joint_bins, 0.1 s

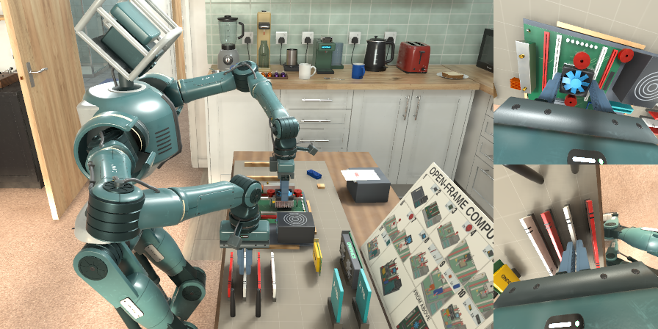R joints 110 73 -123 124 -93 76 139, 357 -314 54, 0 -1 -100, -100 0 0, 5. L joints 104 11 -112 86 -75 72 70, 470 7 83, 1 0 -100, 0 -100 0, 53. Torso joints 396. Base. Camera 376 -1080 683, -2 91 -42, 100 2 0

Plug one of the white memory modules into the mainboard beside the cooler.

128 128 128 128 128 128 128 0 128 128 128 128 128 128 128 158 128 128 128 128
